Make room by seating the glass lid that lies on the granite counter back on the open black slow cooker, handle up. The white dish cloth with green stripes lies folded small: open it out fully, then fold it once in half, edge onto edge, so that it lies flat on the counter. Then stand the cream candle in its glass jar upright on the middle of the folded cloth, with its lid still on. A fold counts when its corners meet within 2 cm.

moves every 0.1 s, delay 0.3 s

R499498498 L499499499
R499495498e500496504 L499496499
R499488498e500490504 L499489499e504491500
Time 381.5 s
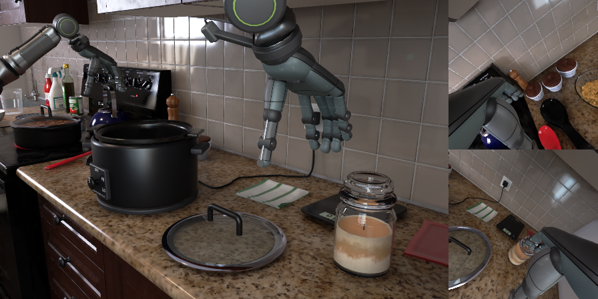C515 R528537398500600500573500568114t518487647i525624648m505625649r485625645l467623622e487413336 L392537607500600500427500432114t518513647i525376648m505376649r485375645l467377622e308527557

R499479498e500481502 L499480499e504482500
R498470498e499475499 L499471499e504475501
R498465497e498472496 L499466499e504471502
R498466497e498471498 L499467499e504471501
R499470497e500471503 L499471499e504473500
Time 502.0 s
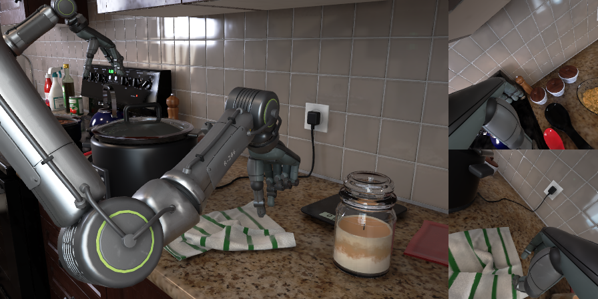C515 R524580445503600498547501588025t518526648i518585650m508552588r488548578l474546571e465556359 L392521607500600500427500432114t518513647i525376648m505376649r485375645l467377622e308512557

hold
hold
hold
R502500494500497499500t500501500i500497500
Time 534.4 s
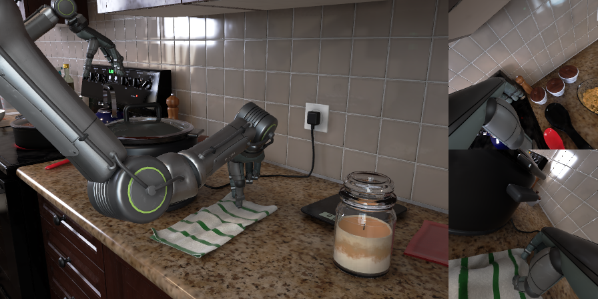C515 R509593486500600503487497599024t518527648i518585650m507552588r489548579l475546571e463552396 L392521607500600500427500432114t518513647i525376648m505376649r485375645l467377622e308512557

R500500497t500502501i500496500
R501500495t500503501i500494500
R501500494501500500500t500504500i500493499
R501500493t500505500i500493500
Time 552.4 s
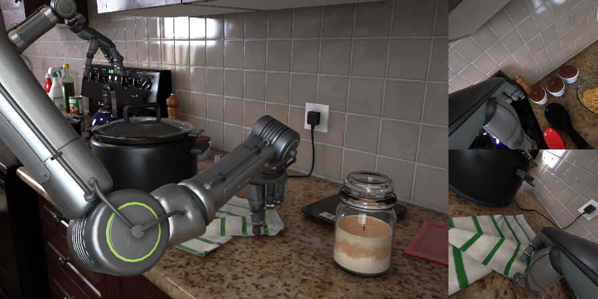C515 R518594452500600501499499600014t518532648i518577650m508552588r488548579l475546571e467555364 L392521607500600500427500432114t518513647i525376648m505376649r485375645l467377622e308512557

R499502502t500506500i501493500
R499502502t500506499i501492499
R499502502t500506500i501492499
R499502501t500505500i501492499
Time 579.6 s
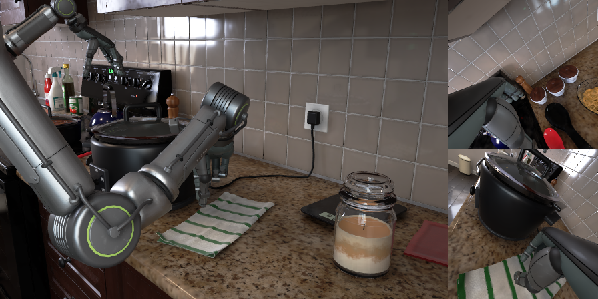C515 R486582458494599492479507598012t518535648i518577649m508551588r488548579l474546571e452562378 L392521607500600500427500432114t518513647i525376648m505376649r485375645l467377622e308512557

R476507465497503501500
R485507478498502501500
hold
hold
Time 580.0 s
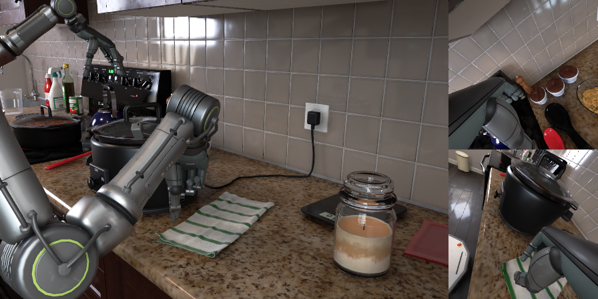C515 R473582440493599487484512598012t518535648i518577649m508551588r488548579l474546571e441567365 L392521607500600500427500432114t518513647i525376648m505376649r485375645l467377622e308512557

hold
hold
hold
hold
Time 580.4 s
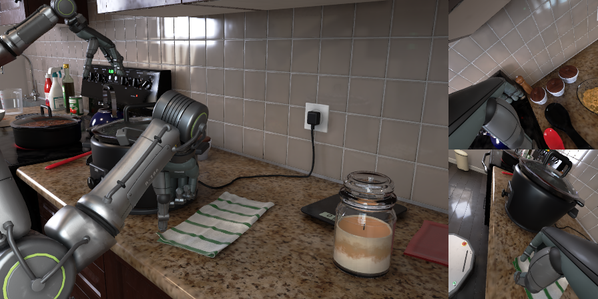C515 R469584435492599485486513598012t518535648i518577649m508551588r488548579l474546571e436568361 L392521607500600500427500432114t518513647i525376648m505376649r485375645l467377622e308512557

hold
hold
R501500499
hold
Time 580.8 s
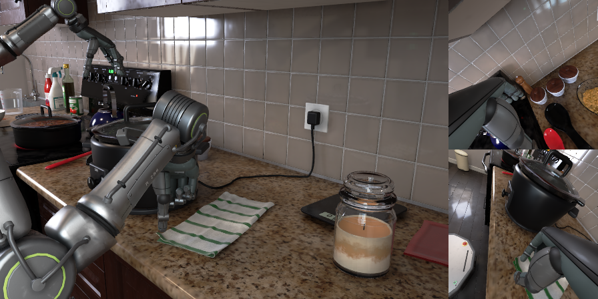C515 R469584435492599485486514598012t518535648i518577649m508551588r488548579l474546571e436568361 L392521607500600500427500432114t518513647i525376648m505376649r485375645l467377622e308512557

hold
hold
R497507498
R494515497
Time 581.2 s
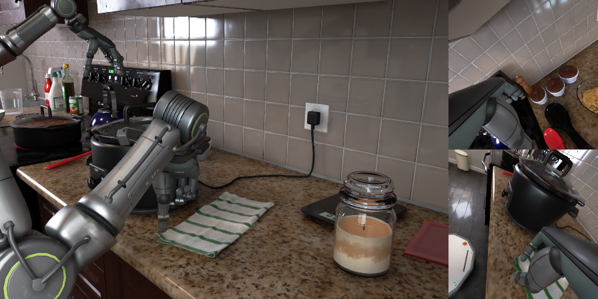C515 R470584435492599485486514598012t518535648i518577649m508551588r488548579l474546571e436568361 L392521607500600500427500432114t518513647i525376648m505376649r485375645l467377622e308512557

R492519497
R493518497
R494515498
R496513498
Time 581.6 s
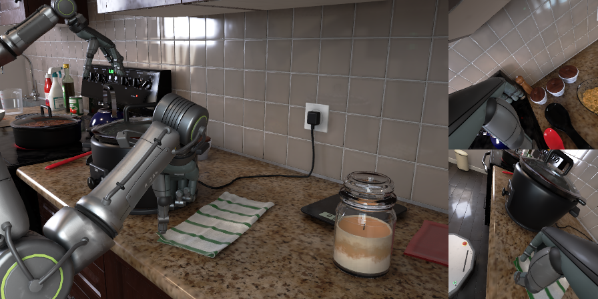C515 R469586435491599485486514598012t518535648i518577649m508551588r488548579l474546571e435569361 L392521607500600500427500432114t518513647i525376648m505376649r485375645l467377622e308512557

R497508498
hold
hold
hold
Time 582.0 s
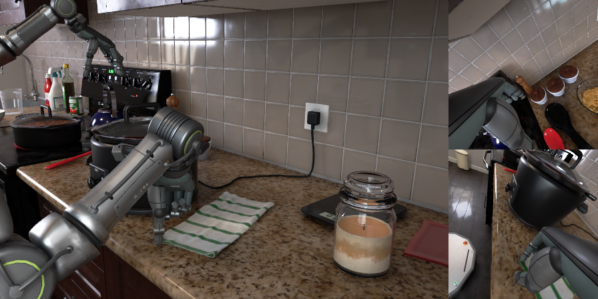C515 R467592435491598485486514598012t518535648i518577649m508551588r488548579l474546571e429570360 L392521607500600500427500432114t518513647i525376648m505376649r485375645l467377622e308512557

hold
R500494498
R500487498
R502480498
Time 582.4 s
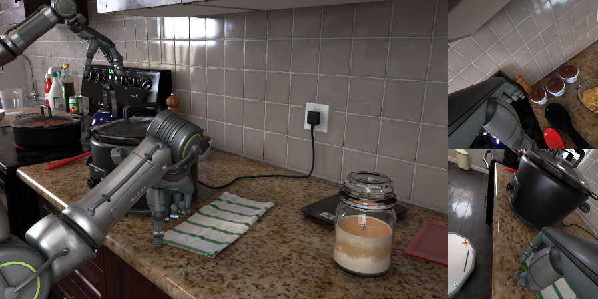C515 R467593435492599485486514598012t518535648i518577649m508551588r488548579l474546571e428570360 L392521607500600500427500432114t518513647i525376648m505376649r485375645l467377622e308512557

R504476498
R507477498
R508480497
R506487497
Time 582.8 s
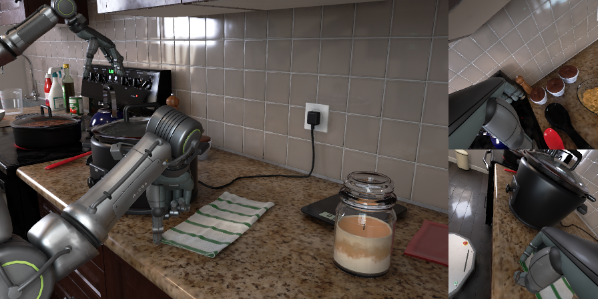C515 R467590434492599485486514598012t518535648i518577649m508551588r488548579l474546571e430570360 L392521607500600500427500432114t518513647i525376648m505376649r485375645l467377622e308512557

hold
hold
hold
hold
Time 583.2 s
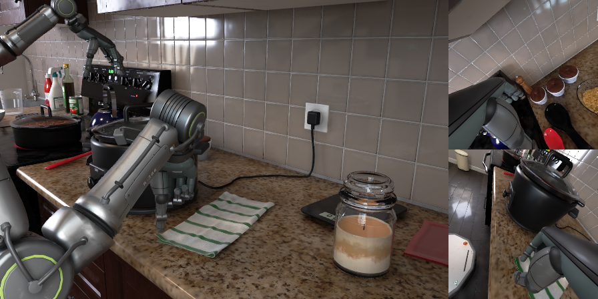C515 R469583434492599485486514598012t518535648i518577649m508551588r488548579l474546571e436568360 L392521607500600500427500432114t518513647i525376648m505376649r485375645l467377622e308512557

Rt500499500i500502501m500500501
Rt500489502i500513503m499501513r499500504l501500502
Rt500472503i499530502m498511537r499501528l502497517
Rt500464501i503533500m496545555r497530559l499511545
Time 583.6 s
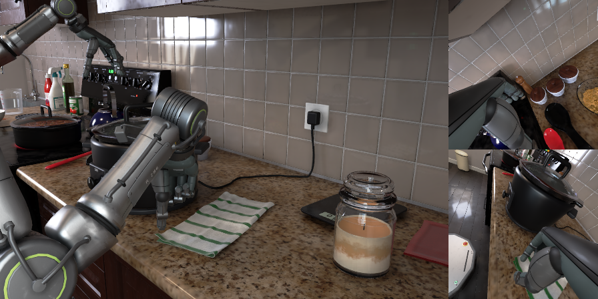C515 R469583434492599485486514598012t518535648i518577649m508551588r488548579l474546571e437568360 L392521607500600500427500432114t518513647i525376648m505376649r485375645l467377622e308512557

Rt500466497i503528497m497569544r494564559l493547555
Rt500478496i503519496m499559521r498573533l490575532
Ri505511497m501529503l491562505
Ri504505499m501510500r502520498l498533492
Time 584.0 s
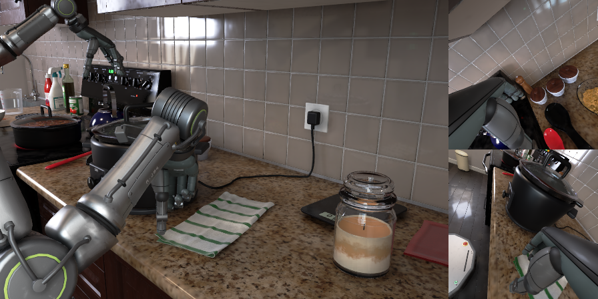C515 R469583434492599485486514598058t518509651i518605652m506564628r487550612l476543593e437568360 L392521607500600500427500432114t518513647i525376648m505376649r485375645l467377622e308512557

Rm500504500
R505499497500502501500l501504498
R513498493500505503500
R525497488501509506500
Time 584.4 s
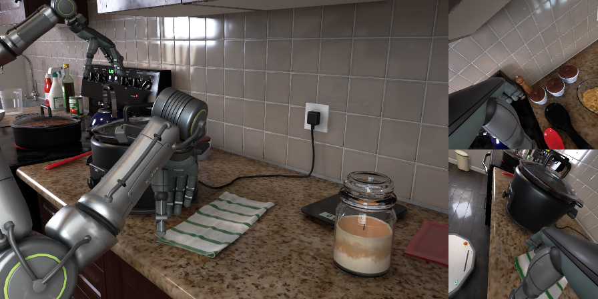C515 R469583434492599485486514598114t518488647i524624648m505622649r485623645l465619624e437568360 L392521607500600500427500432114t518513647i525376648m505376649r485375645l467377622e308512557

R538497483502513509500
R547496479503516512500
R551496476503518513500
R551494475504519514500
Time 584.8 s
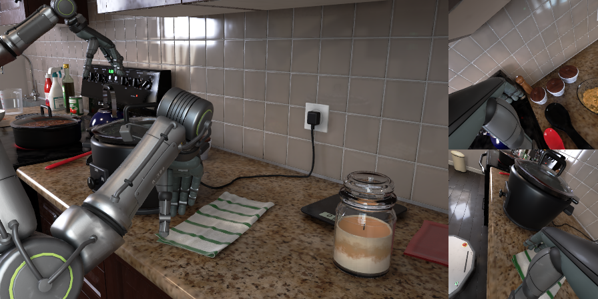C515 R472582433488598485490513599114t518487647i525624648m504625649r485625645l466623622e442566356 L392521607500600500427500432114t518513647i525376648m505376649r485375645l467377622e308512557

R550494475505519513500
R548494474506520513500
R546495474506520512500
R544495473507520512500
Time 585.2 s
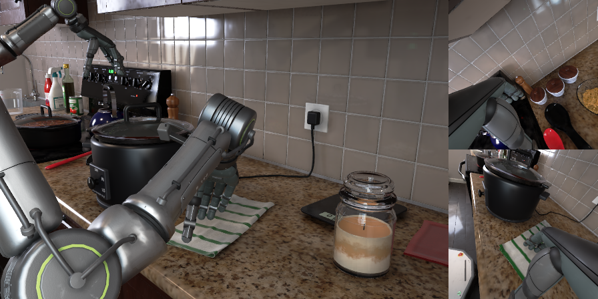C515 R487581427472596492506511599114t518487647i525624648m504625649r485625645l466623622e458557340 L392521607500600500427500432114t518513647i525376648m505376649r485375645l467377622e308512557

R541496472507520512500
R539496471508520512500
R538497470508520511500
R537497468509519511500
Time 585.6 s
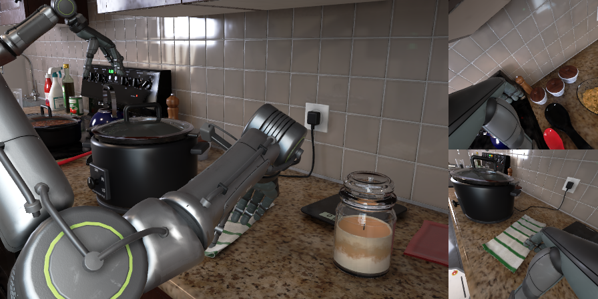C515 R502579420458591505527507596114t518487647i525624648m504625649r485625645l466623622e468546326 L392521607500600500427500432114t518513647i525376648m505376649r485375645l467377622e308512557

R536499465509519510500
R537500463509520510500
R538501460509520510500
R540502458510520510500
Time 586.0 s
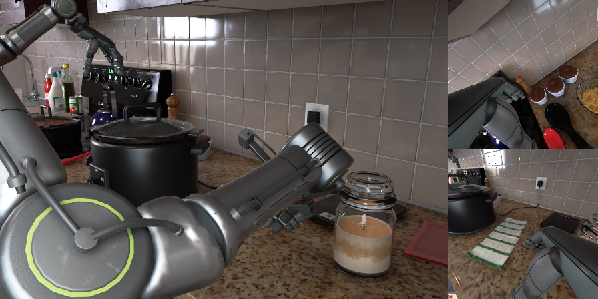C515 R514578411449583523546503589114t518487647i525624648m504625649r485625645l466623622e471537315 L392521607500600500427500432114t518513647i525376648m505376649r485375645l467377622e308512557

R542503457510520509500
R544504459510520509500
R547503464511519509500
R549502471511519509500
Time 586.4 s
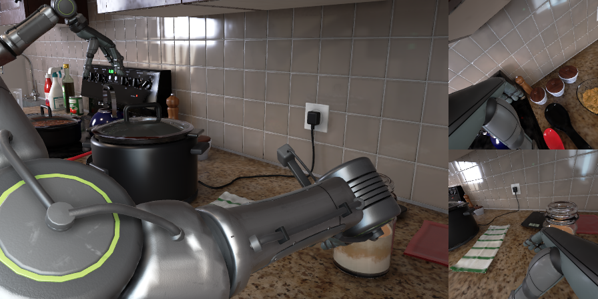C515 R527578400447573543564501577114t518487647i525624648m504625649r485625645l466623622e472531306 L392521607500600500427500432114t518513647i525376648m505376649r485375645l467377622e308512557

R552500479512519509500
R553498489513519508500
R554496499514518508500
R553495510514517507500
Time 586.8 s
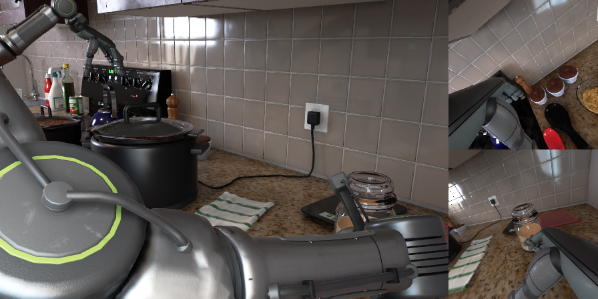C515 R542579389451562562579500561114t518487647i525624648m504625649r485625645l466623622e474528305 L392521607500600500427500432114t518513647i525376648m505376649r485375645l467377622e308512557

R552496520514516506500
R543499526512514505500
R529503529509511503500
R515505524506507502500
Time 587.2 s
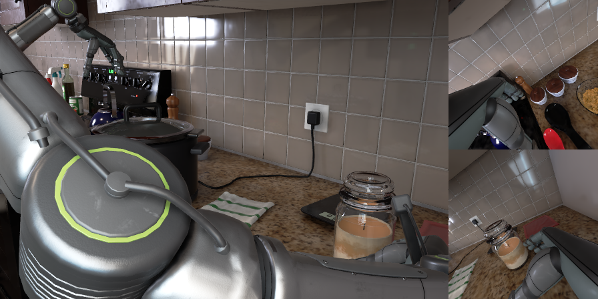C515 R560577387461547579590501544114t518487647i525624648m504625649r485625645l466623622e480529315 L393521607500600500427500432114t518513647i525376648m505376649r485375645l467377622e308512557

R505504516
hold
hold
hold
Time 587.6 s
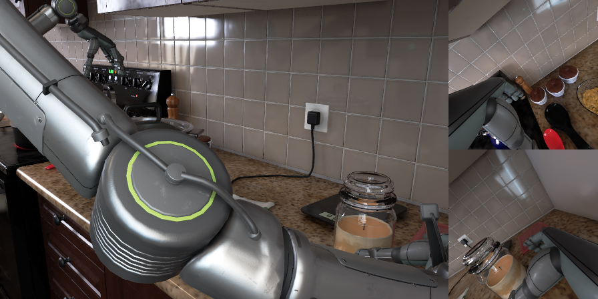C515 R573578396470535589595501532114t518487647i525624648m504625649r485625645l466623622e486531328 L393521607500600500427500432114t518513647i525376648m505376649r485375645l467377622e308512557

hold
hold
hold
R498498501
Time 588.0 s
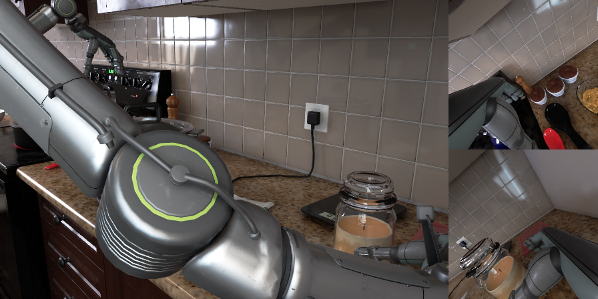C515 R573578397471534590595500531114t518487647i525624648m504625649r485625645l466623622e487531330 L392521607500600500427500432114t518513647i525376648m505376649r485375645l467377622e308512557

R497497501
hold
R498498500
hold
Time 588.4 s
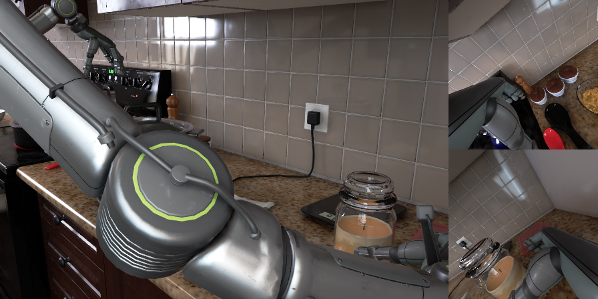C515 R573578398471534589595500531114t518487647i525624648m504625649r485625645l466623622e487531330 L392521607500600500427500432114t518513647i525376648m505376649r485375645l467377622e308512557

hold
hold
R495501509
R492503519
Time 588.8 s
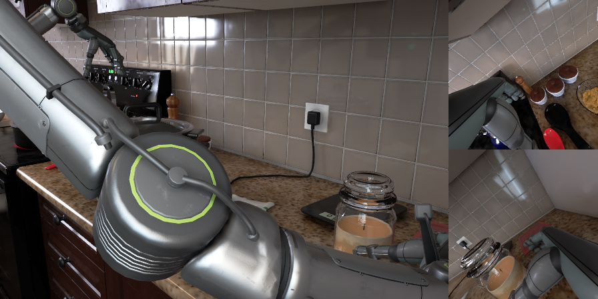C515 R573578398471534589595500531114t518487647i525624648m504625649r485625645l466623622e486532330 L392521607500600500427500432114t518513647i525376648m505376649r485375645l467377622e308512557

R488505530500500499500
R486506536
R486505537
R486504536
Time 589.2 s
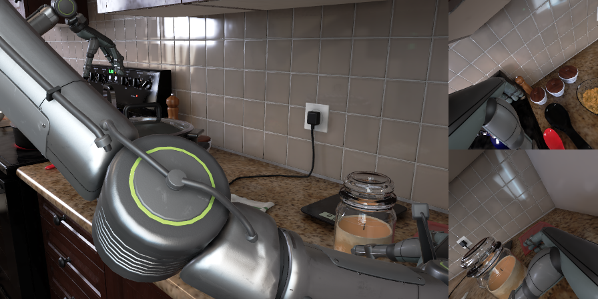C515 R572579400471534589595501531114t518487647i525624648m504625649r485625645l466623622e486533330 L393521607500600500427500432114t518513647i525376648m505376649r485375645l467377622e308512557

R488502532
R490501527
R493500517
hold
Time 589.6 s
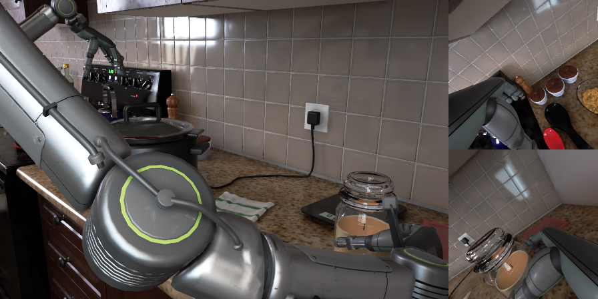C515 R568581412471534589595500531114t518487647i525624648m504625649r485625645l466623622e482537333 L392521607500600500427500432114t518513647i525376648m505376649r485375645l467377622e308512557

hold
hold
Rt501502501
hold
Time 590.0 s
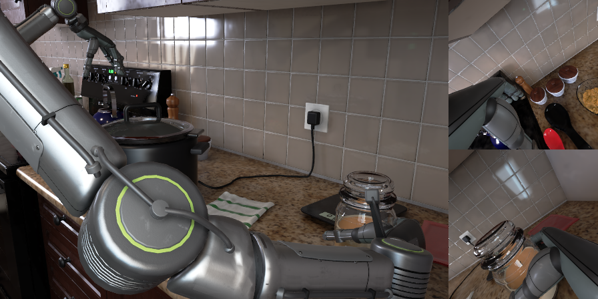C515 R566581418471534589595500531114t517486646i525624648m504625649r485625645l466623622e481540335 L392521607500600500427500432114t518513647i525376648m505376649r485375645l467377622e308512557

Rm500496500r500496500l500497501
Rm500495500r500495500l501496502
Rt500502501r500495500l500496502
Rm500496499r500495500l500497501
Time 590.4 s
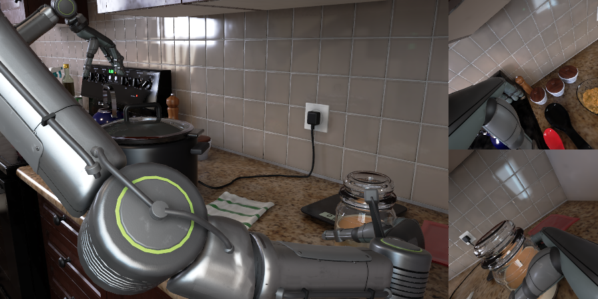C515 R566581419471534589595500531114t518485646i525625648m504625649r485625645l466623622e481540335 L392521607500600500427500432114t518513647i525376648m505376649r485375645l467377622e308512557

Rm500496499r500495500l500496502
Rm500495500r500495500l500495502
Rm500494500r500495500l499494502
Rm500494500r500495500l500497501
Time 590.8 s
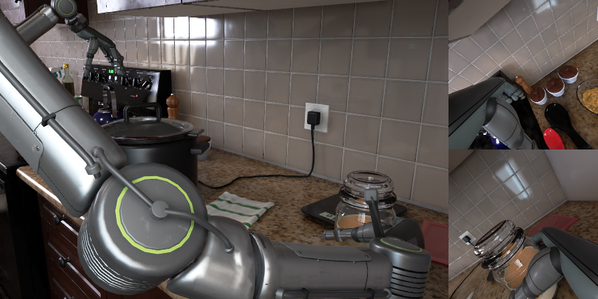C515 R566581419471534589595500531114t518485646i525625648m505619649r485619645l467615627e481540335 L392521607500600500427500432114t518513647i525376648m505376649r485375645l467377622e308512557

Rm500495500r500495500l500497501
Rt500512503i500496501m500499500r500501500l500507498
R498498500t501526505i500489503m500496500
Rt501538505i500484504m500492500
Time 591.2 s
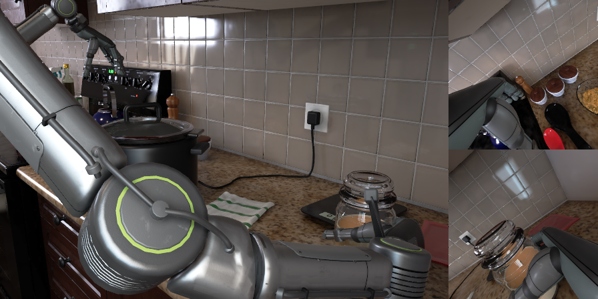C515 R566581419471534589595500531114t518486647i525625648m505613649r485613644l467608629e481540335 L392521607500600500427500432114t518513647i525376648m505376649r485375645l467377622e308512557

Rt501537503i500484503m500488500r500495501
Rt501534503i500482504r500492501
Rm500487500r500492501
Rm501487500
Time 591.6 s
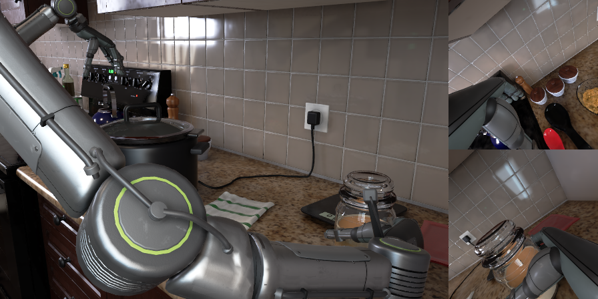C515 R565581419471534589595500531107t518494649i525622649m504614649r485614644l467614627e480540335 L392521607500600500427500432114t518513647i525376648m505376649r485375645l467377622e308512557

R499499500t500532503
hold
R499497500
R497489501
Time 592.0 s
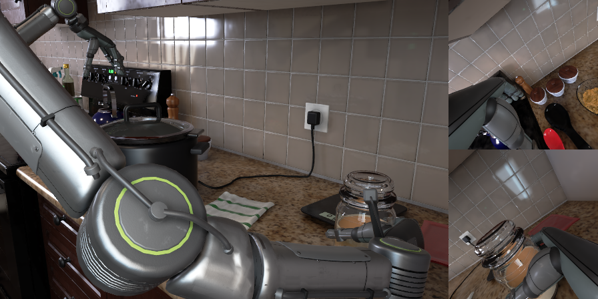C515 R566581419472534590595500530105t518495649i525621649m504613649r485613645l467614627e480540335 L393521607500600500427500432114t518513647i525376648m505376649r485375645l467377622e308512557

R494479503
R484468510
R472461518t505533503i500484503
R458464525
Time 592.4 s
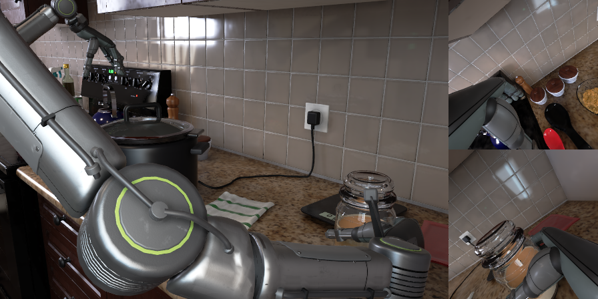C515 R566581419471534589595500530105t517494649i525621649m505613649r485613645l467614627e480540335 L393521607500600500427500432114t518513647i525376648m505376649r485375645l467377622e308512557

R449473530
R444482534
R443489536
R442493537501499500500
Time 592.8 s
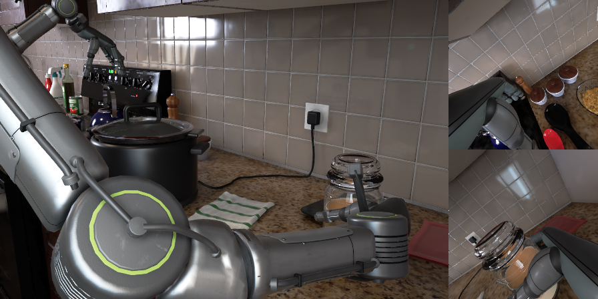C515 R559572424471535589595500530103t515495649i524619650m504613649r485613645l467614627e475541327 L393521607500600500427500432114t518513647i525376648m505376649r485375645l467377622e308511557

R442494536
R442495536t505531503m500487499
R442495535
R443495536
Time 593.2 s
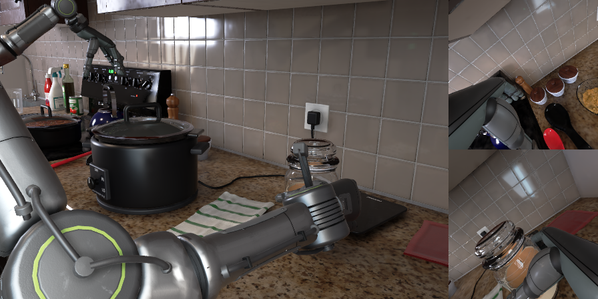C515 R541569435472535589595500530103t516496649i524619650m504613649r485613645l467614627e465548325 L393521607500600500427500432114t518513647i525376648m505376649r485375645l467377622e308512557

R443496535
R444498535
R445502534
R452508529
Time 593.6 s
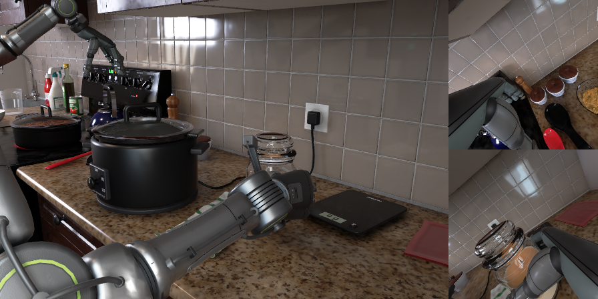C515 R523569447471534589595500531103t517495649i524619650m504613649r485613645l467614627e452557330 L393521607500600500427500432114t518513647i525376648m505376649r485375645l467377622e308512557

R461513524
R474517515
R485518508
R493513502
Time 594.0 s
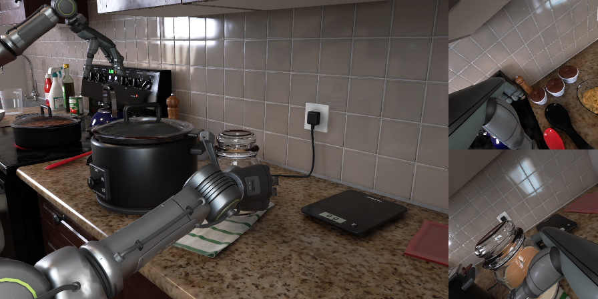C515 R505570458471534589595500531103t517495649i524619650m503613649r485613645l467614627e437566341 L392521607500600500427500432114t518513647i525376648m505376649r485375645l467377622e308512557

hold
hold
hold
hold
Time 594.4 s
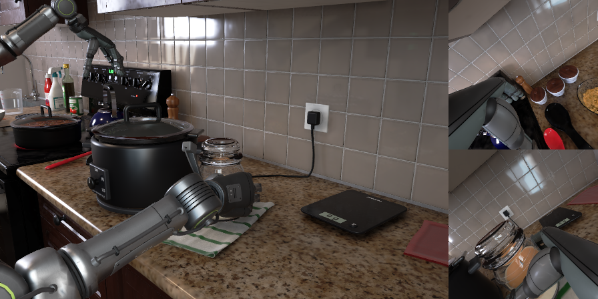C515 R498576463471534589595500531103t517495649i524619650m503613649r485613645l467614627e428569346 L392521607500600500427500432114t518513647i525376648m505376649r485375645l467377622e308512557

hold
Rt503530503i500487503m501487500r501493501
R501497497
hold
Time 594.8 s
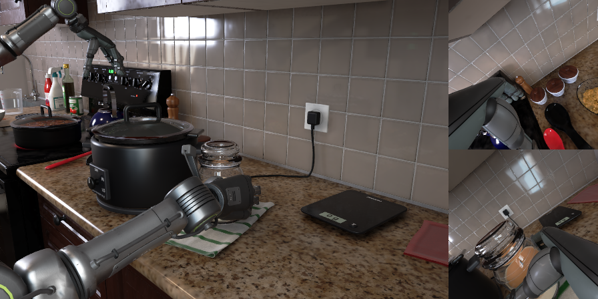C515 R498577463471534589595500531103t517495649i524619650m503613649r485613645l467614627e428569346 L392521607500600500427500432114t518513647i525376648m505376649r485375645l467377622e308512557

hold
hold
Rt503530503i501484504
hold
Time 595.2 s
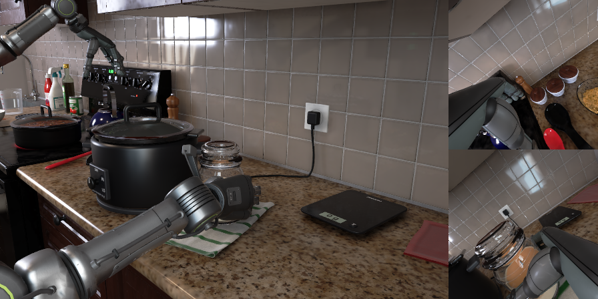C515 R498577462471534589595500531104t517495649i523621649m503613649r485613645l467614627e428569346 L392521607500600500427500432114t518513647i525376648m505376649r485375645l467377622e308512557

hold
R499502498
R499507498
R499510498
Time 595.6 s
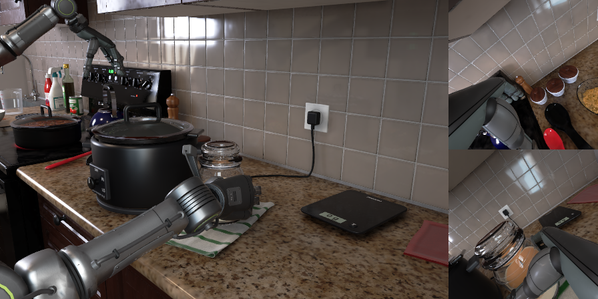C515 R498577462471534589595500531105t516495648i524622649m503613649r485613645l467614627e428569346 L392521607500600500427500432114t518513647i525376648m505376649r485375645l467377622e308512557

R500508498
R500504498
hold
hold
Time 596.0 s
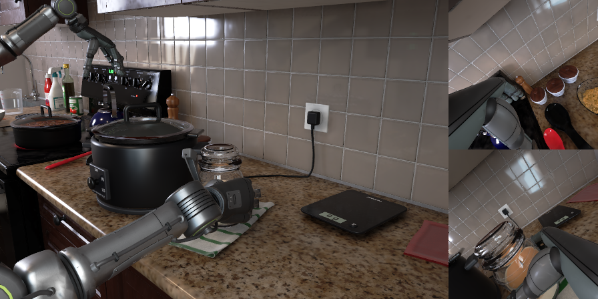C515 R498579462471534589595500531105t516494648i524622649m504612649r485612645l467614627e428569346 L392521607500600500427500432114t518513647i525376648m505376649r485375645l467377622e308512557

hold
R499501499t502515502i500491502m501494500r500497500
Rt499500500i500499500m499500500r499500500
Rt500499500i500501500m500501500r500501500
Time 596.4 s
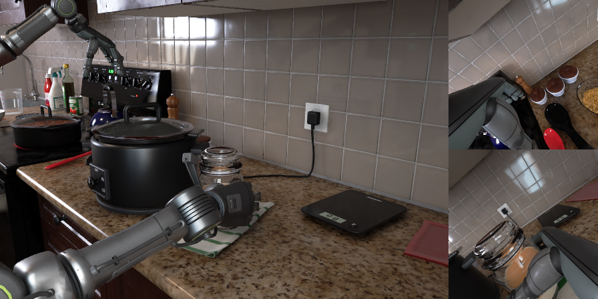C515 R498581462471534589595500531105t517494648i524622649m504612650r485612645l467614627e428569347 L392521607500600500427500432114t518513647i525376648m505376649r485375645l467377622e308512557

Ri500503499r500501500l500501500
Rt500501501m500501500r500501500
Rt500501500m500501500r500501500l500502499
Rt500499500m500505500r500505500l500504498
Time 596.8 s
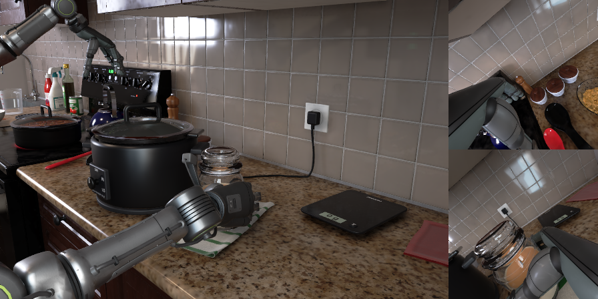C515 R498581462471534589595500531109t516491648i524622649m503614649r484613645l467614627e427569347 L392521607500600500427500432114t518513647i525376648m505376649r485375645l467377622e308512557

Rt501500500i501500500m501509500r501507500l500504498
Ri501500500m501510499r501510500l500504498
Rt501500500m501505500r500506500l500504498
Rm500501500l499506497
